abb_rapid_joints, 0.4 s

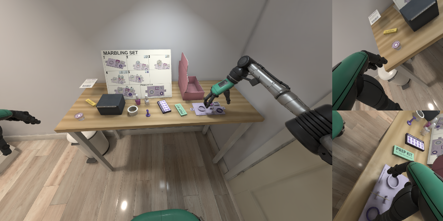R joints 79 41 -51 50 88 -94 -81, 605 -344 82, -4 -19 -98, 6 98 -19, 96, tips 16 -11 123, 23 106 124, 6 106 125, -10 40 66, -21 39 60. L joints 1 46 38 122 57 -91 1, 429 447 150, 0 0 -100, -100 0 0, 96, tips 15 12 123, 21 -106 124, 4 -106 125, -13 -107 122, -28 -104 102. Torso joints 184. Base. Head -6 33. Camera 176 -9 481, 71 -8 -70, -10 -99 2
T_ROB_R: MoveAbsJ [79.0,41.0,-51.3,50.3,87.9,-94.2,-81.5], vmax, fine, tool0;
T_ROB_R: g_MoveTo 96.0;
T_ROB_R: Set_thumb [15.5,-11.5,123.0];
T_ROB_R: Set_index [23.1,105.5,124.3];
T_ROB_R: Set_middle [6.3,106.3,124.9];
T_ROB_R: Set_ring [-10.0,40.1,65.8];
T_ROB_R: Set_little [-21.5,38.9,59.9];
T_ROB_L: MoveAbsJ [1.2,46.1,38.3,122.3,57.1,-91.1,1.2], vmax, fine, tool0;
T_ROB_L: g_MoveTo 96.0;
T_ROB_L: Set_thumb [15.0,12.0,123.1];
T_ROB_L: Set_index [21.1,-105.7,124.2];
T_ROB_L: Set_middle [4.0,-106.2,125.3];
T_ROB_L: Set_ring [-12.6,-106.9,121.5];
T_ROB_L: Set_little [-28.2,-104.4,102.2];
Set_torso [183.6];
Set_base [0.0,0.0,0.0];
Set_head [-5.7,33.2];

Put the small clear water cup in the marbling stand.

T_ROB_R: MoveAbsJ [77.8,44.7,-52.0,63.1,91.0,-90.6,-65.7], vmax, fine, tool0;
T_ROB_R: Set_thumb [15.4,-12.1,122.7];
T_ROB_R: Set_index [23.2,105.4,124.4];
T_ROB_R: Set_middle [5.9,106.5,124.5];
T_ROB_R: Set_ring [-10.0,40.2,65.8];
T_ROB_R: Set_little [-21.6,38.8,59.7];
T_ROB_L: MoveAbsJ [1.2,46.1,38.4,122.3,57.1,-91.1,1.2], vmax, fine, tool0;
